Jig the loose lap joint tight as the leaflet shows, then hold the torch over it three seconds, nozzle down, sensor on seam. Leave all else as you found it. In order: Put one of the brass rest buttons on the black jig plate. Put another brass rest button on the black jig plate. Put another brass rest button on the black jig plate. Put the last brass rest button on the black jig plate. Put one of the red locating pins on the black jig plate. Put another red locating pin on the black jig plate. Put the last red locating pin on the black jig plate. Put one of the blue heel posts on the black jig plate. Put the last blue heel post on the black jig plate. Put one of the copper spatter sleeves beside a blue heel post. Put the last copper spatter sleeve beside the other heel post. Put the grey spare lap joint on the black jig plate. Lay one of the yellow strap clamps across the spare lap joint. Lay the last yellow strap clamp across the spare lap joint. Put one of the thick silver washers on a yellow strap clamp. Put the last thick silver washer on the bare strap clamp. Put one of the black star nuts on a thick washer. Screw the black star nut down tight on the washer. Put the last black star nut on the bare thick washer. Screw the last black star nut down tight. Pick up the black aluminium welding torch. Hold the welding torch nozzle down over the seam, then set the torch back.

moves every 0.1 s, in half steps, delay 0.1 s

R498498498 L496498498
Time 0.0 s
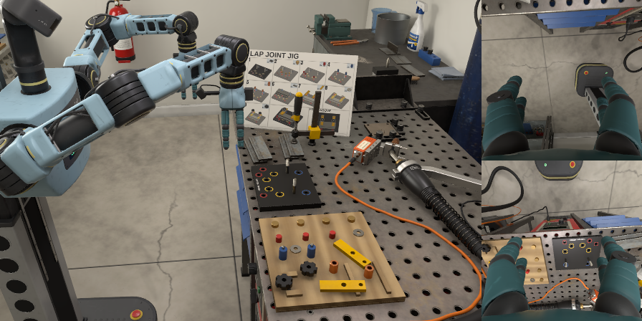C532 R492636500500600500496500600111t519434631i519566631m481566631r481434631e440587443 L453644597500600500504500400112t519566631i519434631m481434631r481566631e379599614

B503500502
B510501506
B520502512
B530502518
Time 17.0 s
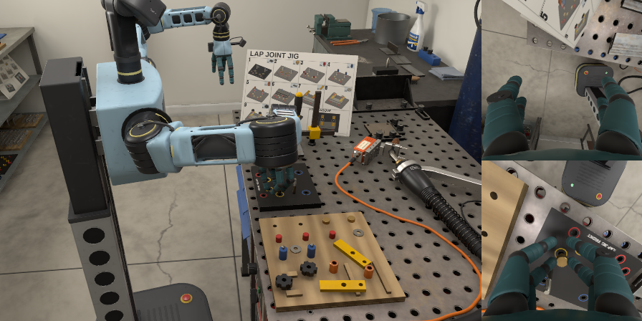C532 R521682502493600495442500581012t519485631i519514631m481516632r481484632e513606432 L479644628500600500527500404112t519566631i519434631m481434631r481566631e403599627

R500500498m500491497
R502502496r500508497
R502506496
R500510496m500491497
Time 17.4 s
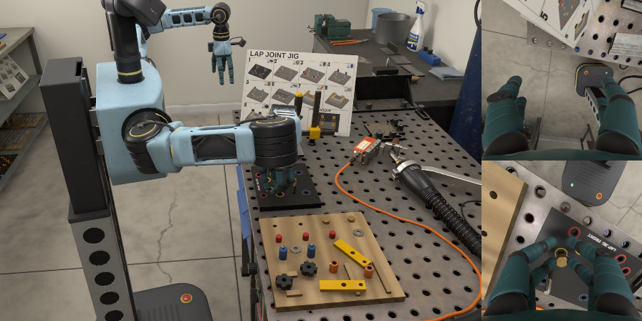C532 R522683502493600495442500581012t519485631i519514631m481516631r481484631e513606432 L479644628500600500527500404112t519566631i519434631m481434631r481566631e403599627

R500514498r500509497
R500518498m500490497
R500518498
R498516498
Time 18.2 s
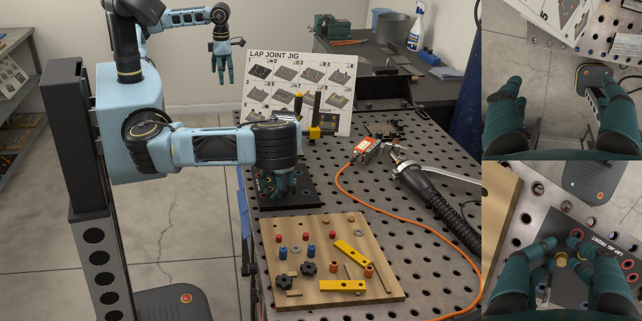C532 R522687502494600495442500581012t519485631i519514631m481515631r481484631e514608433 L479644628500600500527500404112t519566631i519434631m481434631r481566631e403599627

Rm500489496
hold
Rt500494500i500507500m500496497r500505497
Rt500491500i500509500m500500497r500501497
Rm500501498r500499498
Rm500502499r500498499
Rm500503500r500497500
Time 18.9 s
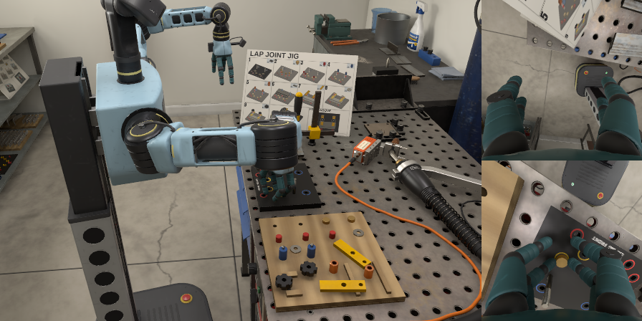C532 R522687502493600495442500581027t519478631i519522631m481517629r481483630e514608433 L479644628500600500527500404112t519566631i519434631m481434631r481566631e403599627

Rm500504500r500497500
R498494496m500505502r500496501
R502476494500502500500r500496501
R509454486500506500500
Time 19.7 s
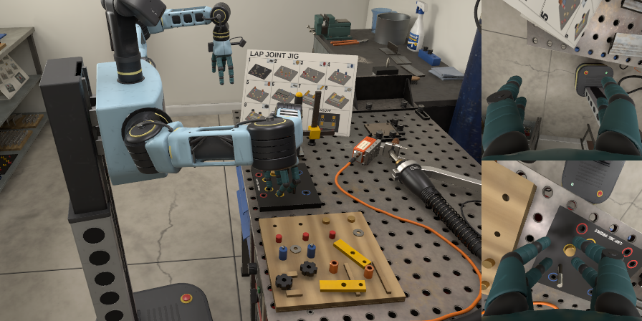C532 R526679498493600496448500585030t519476631i519523631m481523631r481477631e512605428 L479644628500600500527500404112t519566631i519434631m481434631r481566631e403599627

R580478412500546500500
R580484410498546500500
R576490413498542500500
R568496421498536498500
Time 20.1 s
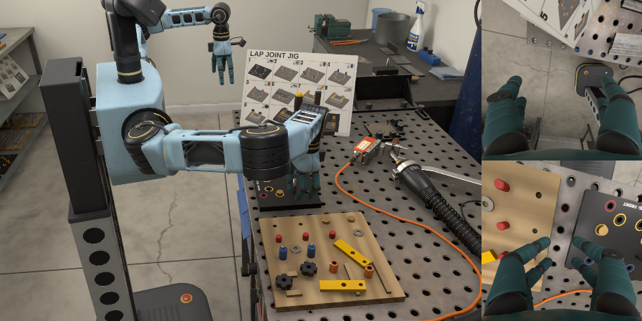C532 R539674484492600498472499596030t519476631i519523631m481523631r481477631e508604419 L479644628500600500527500404112t519566631i519434631m481434631r481566631e403599627

R551510440498526498500
R534520459498516498500
R517518481
R506510492
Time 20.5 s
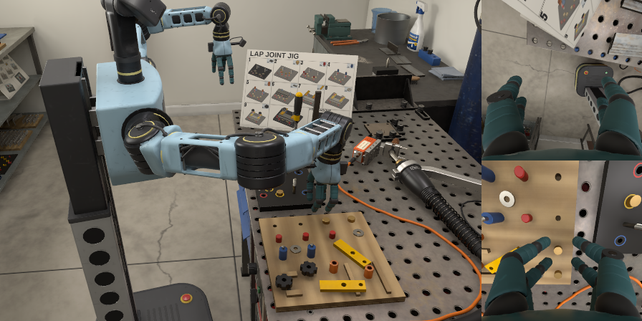C532 R549675473492600499489500599030t519476631i519523631m481523631r481477631e506606415 L479644628500600500527500404112t519566631i519434631m481434631r481566631e403599627

hold
R498500498
hold
hold
R498518498502500500500
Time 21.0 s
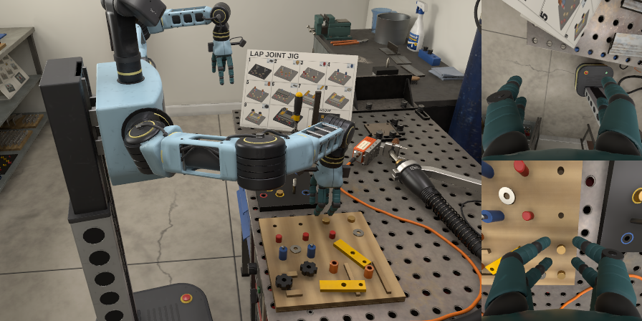C532 R550677472492600499490501599030t519476631i519523631m481523631r481477631e506607415 L479644628500600500527500404112t519566631i519434631m481434631r481566631e403599627

R498536496
R498548496
R498548498
R498540498
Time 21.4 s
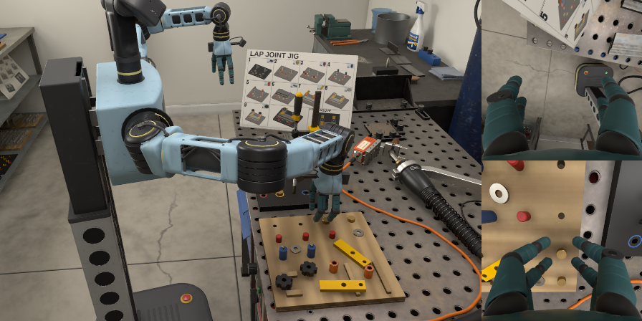C532 R550682472492600499490500599030t519476631i519523631m481523631r481477631e507609415 L479644628500600500527500404112t519566631i519434631m481434631r481566631e403599627

R496530500
hold
hold
R498502498m500501500
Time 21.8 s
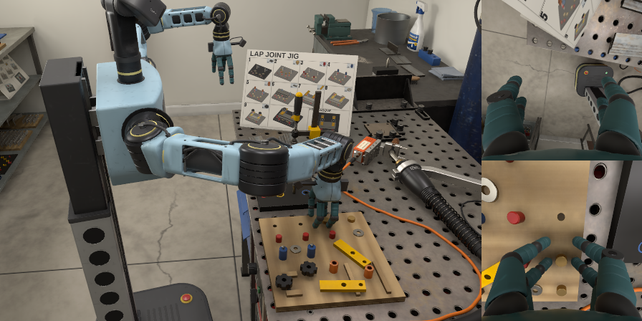C532 R550687472492600499490500599030t519476631i519523631m481523631r481477631e507611416 L479644628500600500527500404112t519566631i519434631m481434631r481566631e403599627

Rt500505500i500495500m500495500r500505500
hold
Rt500505500i500495500
Rt500505500i500495500m500495500r500505500
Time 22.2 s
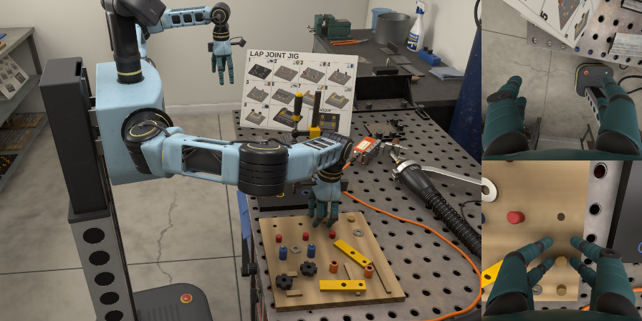C532 R550687472492600499490500599022t519481631i519519631m481520631r481480631e507611415 L479644628500600500527500404112t519566631i519434631m481434631r481566631e403599627

Rt500504500i500496500m500495500r500505500
Rt500501500i500498500m500498500r500501500
Rt500504499i500493498m500493498r500507498
Rt500508497i500487495m500487495r500514495
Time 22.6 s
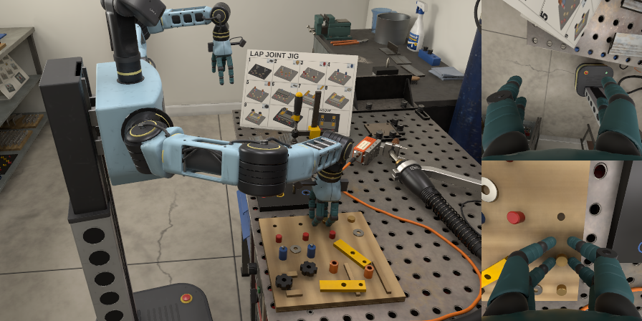C532 R550687472492600499490500599014t519485631i519515631m481517631r481482631e507611415 L479644628500600500527500404112t519566631i519434631m481434631r481566631e403599627

R498500498t500512495i500482492m500481492r500520492
R498486498t500508496r500518492
R496470500t500494503i500509504m500499501r500501501
R490452510500496500500e498478502
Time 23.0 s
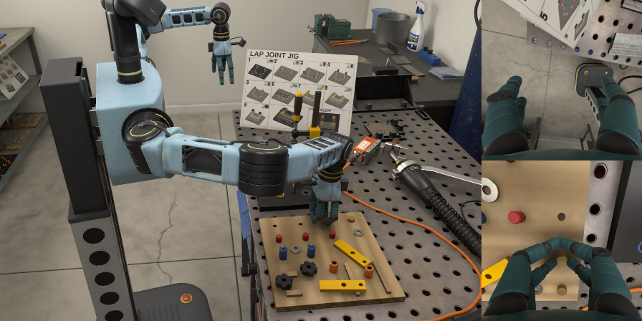C532 R550686472492600499490500599000t519492628i519504627m481515630r481485630e507611415 L479644628500600500527500404112t519566631i519434631m481434631r481566631e403599627

R479442523500490500500m500498501e500470508
R462444548500480500500m500497500r500503500
R445452572500472500500m500496499
R432462589500464500500r500504499
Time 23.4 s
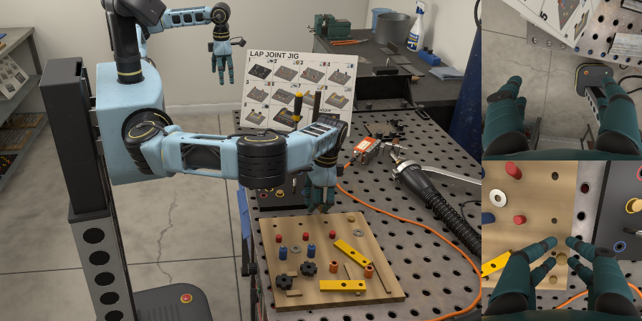C532 R546677477492600499482500598011t519486631i519513631m481517632r481483632e507606416 L479644628500600500527500404112t519566631i519434631m481434631r481566631e403599627

R428470595500458500500i500501500
R426474597500454500500m500495498r500505498
R426476595500454502500
R426478597502454502500m500495498r500505498
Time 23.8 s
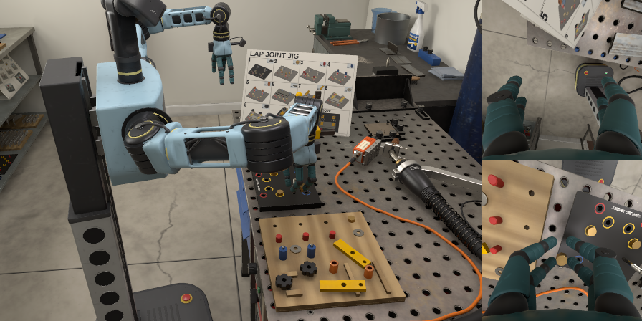C532 R534672493493600496459501591012t519486631i519514631m481516632r481484632e510603424 L479644628500600500527500404112t519566631i519434631m481434631r481566631e403599627

R426482597502454502500r500506498
R424494597502456500500m500494498
R426508593502458500500r500506498e514496591
R436532579502462500500e510504581
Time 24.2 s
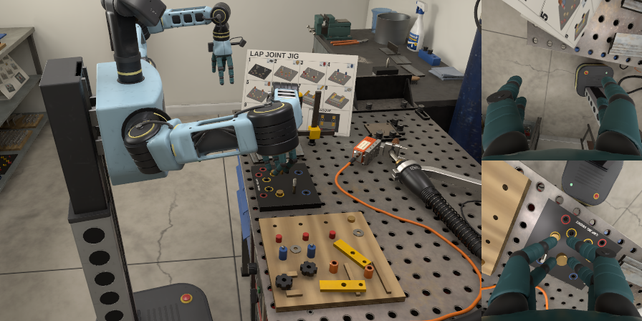C532 R522670510494600494436501577012t519486631i519514631m481516632r481484632e513601437 L479644628500600500527500404112t519566631i519434631m481434631r481566631e403599627

R453552560502468500500r500507497
R470562535502478500500m500493497
R485558515502486500500
R494540504
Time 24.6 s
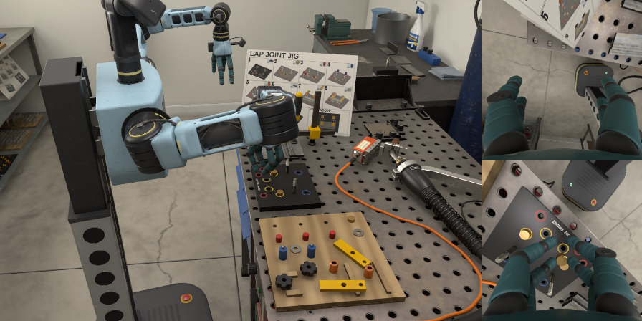C532 R514678520495600493424501564012t519486631i519514631m481516632r481484631e515603449 L479644628500600500527500404112t519566631i519434631m481434631r481566631e403599627

R498520498m500492497r500507497
Rr500508497
hold
Rm500492497
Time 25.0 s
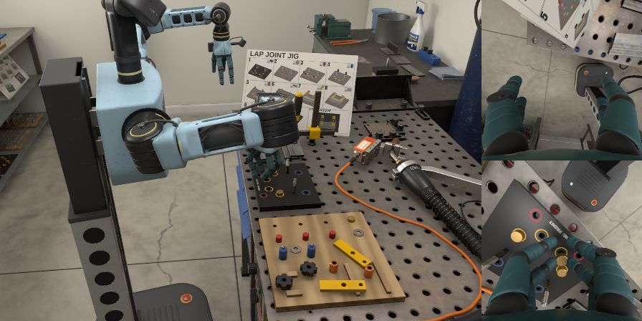C532 R514682521495600494422500563012t519486631i519514631m481516631r481484631e515605450 L479644628500600500527500404112t519566631i519434631m481434631r481566631e403599627

Rm500491497
R500502498r500509498
R502504498
R502510498
R502512498
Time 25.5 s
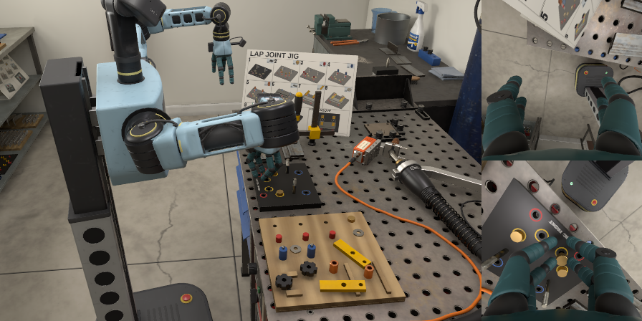C532 R514683521495600494422500563012t519486631i519514631m481516631r481484632e516605450 L479644628500600500527500404112t519566631i519434631m481434631r481566631e403599627

R500516498m500490497r500510497
R498518498
R498518498r500510496
R498514498
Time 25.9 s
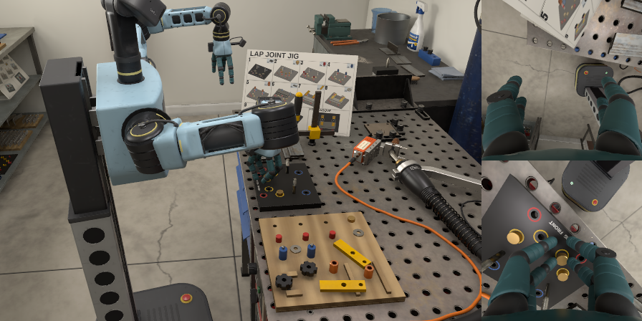C532 R514686521495600494422500563012t519486631i519514631m481516631r481485632e516607451 L479644628500600500527500404112t519566631i519434631m481434631r481566631e403599627

R500510498m500489497
Rm500489496
Rm500489496r500510496
hold
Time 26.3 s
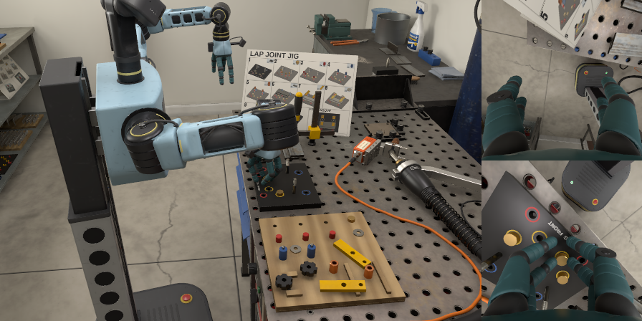C532 R514687521495600494422500563012t519486631i519514631m481515631r481485631e516607451 L479644628500600500527500404112t519566631i519434631m481434631r481566631e403599627

Rm500489496r500511496
hold
Rt500494500i500506500m500494497r500505497
Rt500490500i500509500m500499497r500500497
Rt500492500m500501498r500499497
Rm500502498r500498498
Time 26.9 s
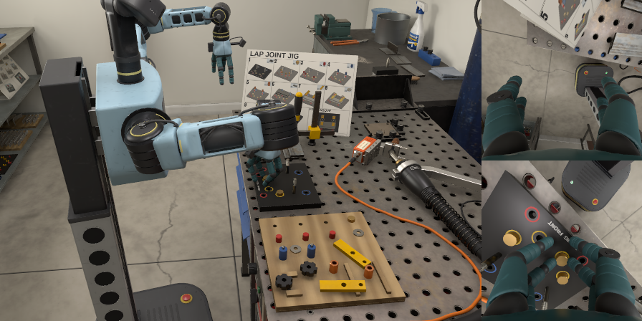C532 R514687521495600494422500563025t519479631i519520631m481516630r481484630e516608451 L479644628500600500527500404112t519566631i519434631m481434631r481566631e403599627

Rm500502499r500497499
Rm500503500r500495501
R498496496m500505502r500495503
R500476496r500496502
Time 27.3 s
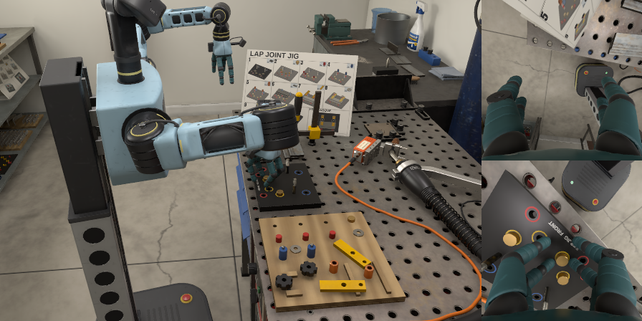C532 R514687521495600494422500563030t519477631i519523631m481519629r481480629e516608451 L479644628500600500527500404112t519566631i519434631m481434631r481566631e403599627

R506452492
R523436481502496500500m500502501
R544434466504494498500
R566446447504490496500
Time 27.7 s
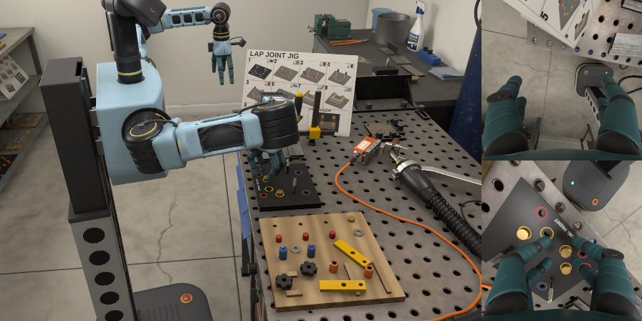C532 R517680519496600495422500562030t519477631i519523631m481523631r481477631e515605449 L479644628500600500527500404112t519566631i519434631m481434631r481566631e403599627

R585462434504488496500
R598478424506488496500
R604490423506488496500
R604496421506486494500
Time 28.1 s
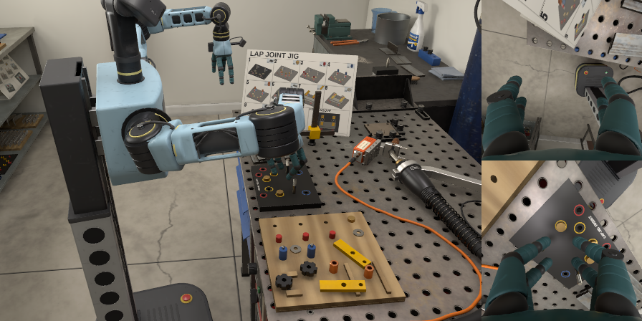C532 R532673509498600498418499557030t519477631i519523631m481523631r481477631e514603438 L479644628500600500527500404112t519566631i519434631m481434631r481566631e403599627

R604498421506486494500
R604498421506486494500
R606498419506486494500
R606500419506486494500
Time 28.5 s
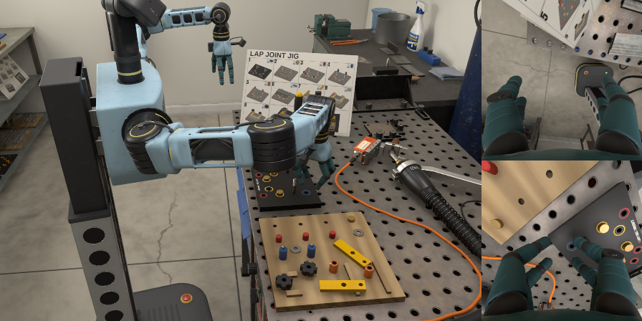C532 R550673496500600502413499550030t519477631i519523631m481523631r481477631e513606429 L479644628500600500527500404112t519566631i519434631m481434631r481566631e403599627

R604500421506488494500
R595502428504490494500
R583508438504492494500
R560516455
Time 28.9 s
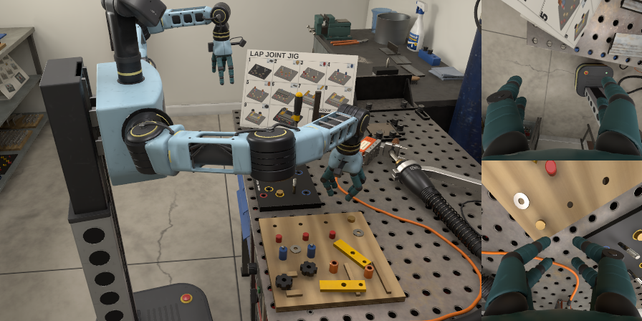C532 R567673483501600506410499543030t519477631i519523631m481523631r481477631e512609426 L479644628500600500527500404112t519566631i519434631m481434631r481566631e403599627

R537524470502496496500
R519520485
R506512492
hold
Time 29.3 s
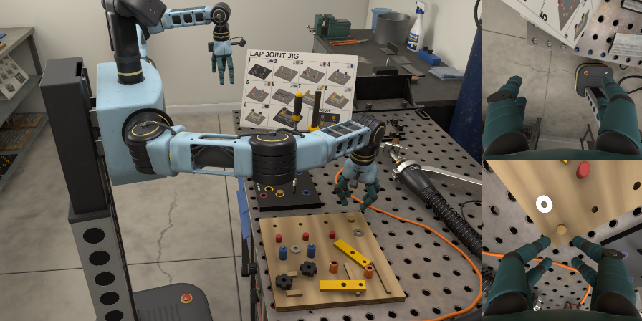C532 R574677478502600508409499541030t519477631i519523631m481523631r481477631e513612427 L479644628500600500527500404112t519566631i519434631m481434631r481566631e403599627

hold
hold
R496516502e502500506
R494534502
R494546502
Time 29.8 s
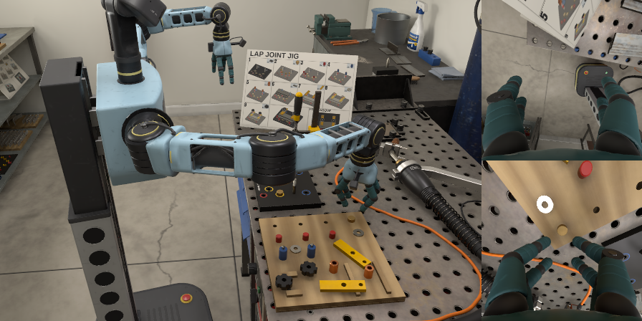C532 R574678478503600507409500541030t519477631i519523631m481523631r481477631e513612427 L479644628500600500527500404112t519566631i519434631m481434631r481566631e403599627

R496546500
R498538500500500498500
R498528498t500506500i500495500m500495500r500504501
R498516498
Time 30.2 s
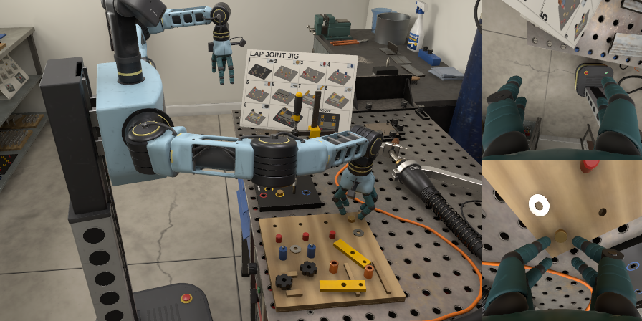C532 R574685479503600507409500541030t519477631i519523631m481523631r481477631e513614427 L479644628500600500527500404112t519566631i519434631m481434631r481566631e403599627

Rt500506500i500495500m500494500r500505500
Rt500505500i500495500m500494500r500506500
Rt500503499i500496499m500496499r500505499
Rt500507497i500489496m500490496r500511496
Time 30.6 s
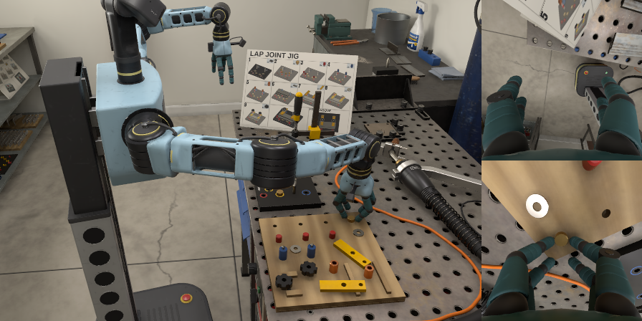C532 R574687479504600507409501541019t519483632i519518631m481517631r481482631e513615428 L479644628500600500527500404112t519566631i519434631m481434631r481566631e403599627

Rt500512495i500484493m500485493r500516493
Rt500512495i500482492m500485493r500516493
R496498498t500512496i500482493m500489495
R496486498
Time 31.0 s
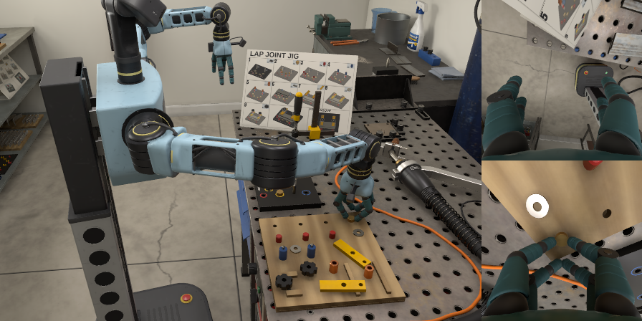C532 R574687478504600507409501541014t519485630i519515630m481506627r481494627e513615428 L479644628500600500527500404112t519566631i519434631m481434631r481566631e403599627

R496470500
R488454505500492500500t500513495
R473444513500482500500
R447450528500462500500
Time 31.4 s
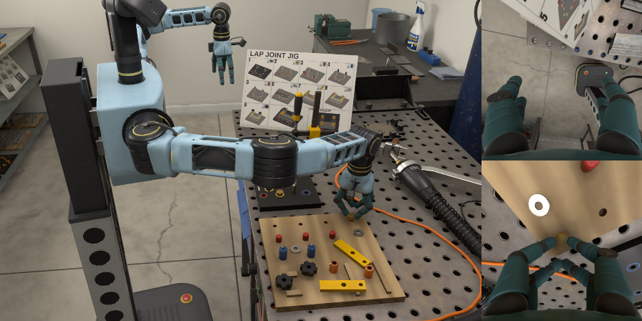C532 R573683479504600507408500540014t519485630i519515630m481506627r481494627e513614427 L480644628500600500527500404112t519566631i519434631m481434631r481566631e403599627

R424458543500444500500t500510497i500485494m500494498r500505498
R406472552500426502500t500511496i500483493m500493497r500507497
R397478555500416502500
R395484557500410502500t500510496i500485493m500494497r500506497
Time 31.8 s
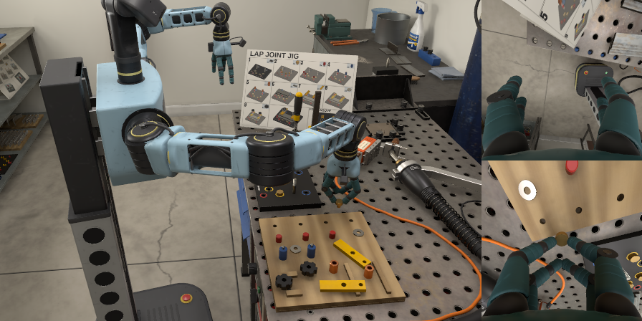C532 R562676485502600508401501513014t519485631i519515631m481506627r481494627e511610423 L479644628500600500527500404112t519566631i519434631m481434631r481566631e403599627

R397486557500408502500t500509496i500486494m500495498r500504498e502488508
R399488555500408502500t500509497i500487495m500496499e505488516
R399488555500408502500m500496498e507488522
R399488555500408502500t500509497i500485494m500495498r500505498
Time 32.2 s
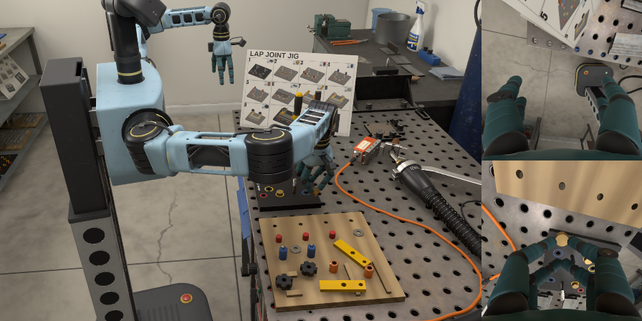C532 R545674495498600507408501461014t519485630i519516631m481506628r481494627e511608424 L479644628500600500527500404112t519566631i519434631m481434631r481566631e403599627

R397488555500408502500
R395494557500410502500i500486495m500496498r500504498
R395504557500412502500t500508497i500487495
R408524552500422502500m500497498r500503498
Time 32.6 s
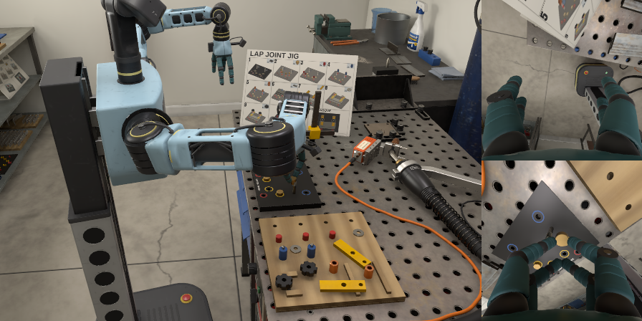C532 R528672505495600504441500419014t519485631i519516631m481506628r481494628e513607428 L479644628500600500527500404112t519566631i519434631m481434631r481566631e403599627

R426540541500436502500
R453552524502456502500m500497499r500503499
R473552511502472502500i500486494m500496498r500504498
R488538501
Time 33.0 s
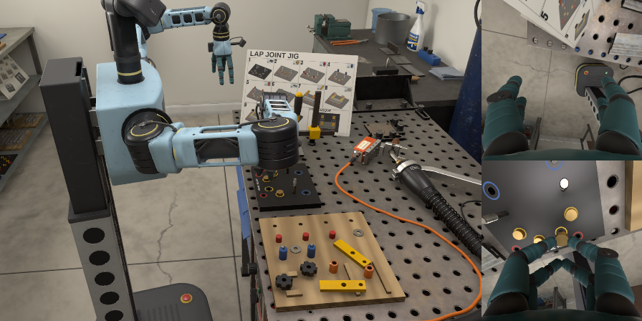C532 R514678512493600501478499402014t519485631i519516631m481506627r481493627e515609436 L479644628500600500527500404112t519566631i519434631m481434631r481566631e403599627

hold
Ri500488495m500497499r500503499
Rt500505499i500492498m500502501r500499501
Rt500504499i500494498m500503501r500497501
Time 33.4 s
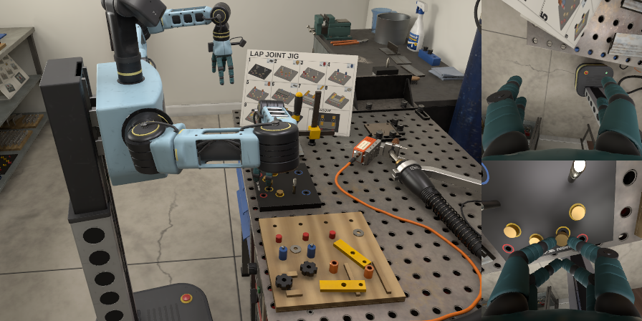C532 R513682513492600501484500401014t519485631i519516630m481506627r481493627e515612437 L479644628500600500527500404112t519566631i519434631m481434631r481566631e403599627

hold
Rt500504499m500502501r500498501
R498502496
R498504494
R496510496
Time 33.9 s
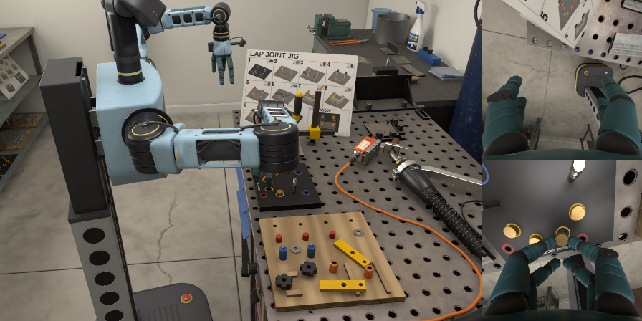C532 R513683513492600501484500401015t519485631i519516631m481509629r481490629e515612437 L479644628500600500527500404112t519566631i519434631m481434631r481566631e403599627

R498514496i500494498m500501500r500499500
R498518498t500503498
R498518498i500495498
R498516498t500503499
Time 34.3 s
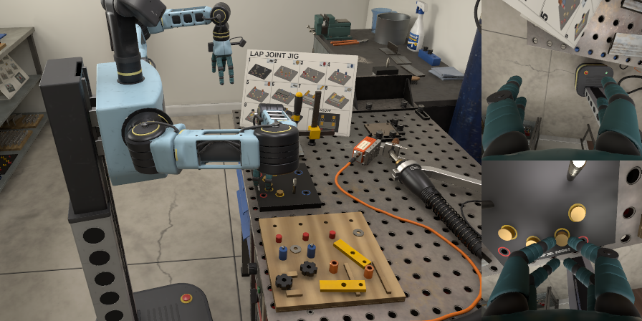C532 R513685512492600501484500401015t519484631i519516631m481510629r481490629e515613437 L479644628500600500527500404112t519566631i519434631m481434631r481566631e403599627

R498510498t500505499i500492498m500498500r500502500
Ri500491497m500497499r500503499
Rt500506498r500503499
hold
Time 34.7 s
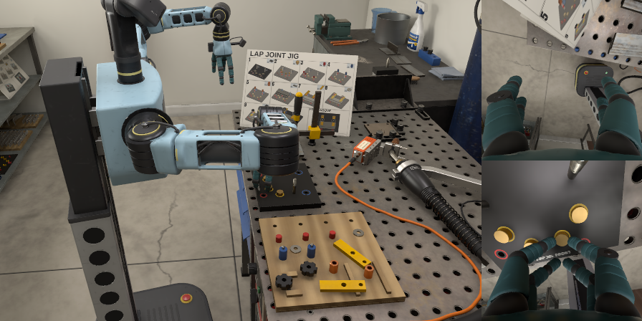C532 R513687512492600501484500401015t519485631i519516631m481509629r481491629e516614437 L479644628500600500527500404112t519566631i519434631m481434631r481566631e403599627

hold
Ri500492497m500501500r500499500
Rt500503499i500494498
Rt500501500i500498500m500500501r500500501
Rt500499500i500501500m500501500r500499500
Rt500497500i500503500m500503500r500497500
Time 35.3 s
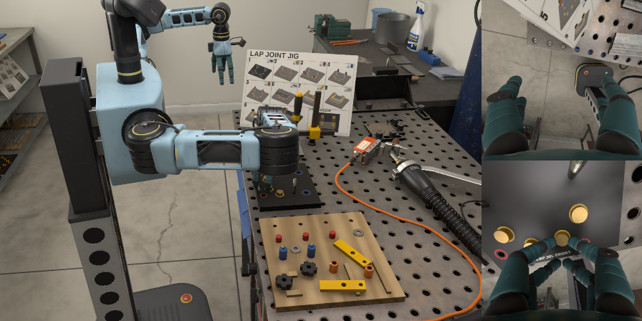C532 R513687512492600501484500401015t519485631i519517631m481509628r481491628e516614437 L479644628500600500527500404112t519566631i519434631m481434631r481566631e403599627

Rt500495500i500505500m500505500r500495500
Rt500492500i500508500m500511502r500489502
Rt500492500i500508500m500511502r500489502
Rt500493500i500507500m500509502r500491502
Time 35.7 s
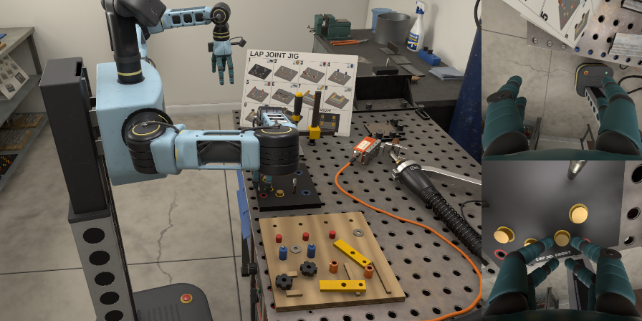C532 R513687512492600501484500401025t519480631i519521631m481514629r481486629e516614437 L479644628500600500527500404112t519566631i519434631m481434631r481566631e403599627

R500498496t500495500i500503500
R500482492500498500500i500499500m500503501r500497501e498486496
R503464484500496498500t500501500i500496500m500498500r500502500
R506456458500486496500t500508498i500489497m500490497r500510497
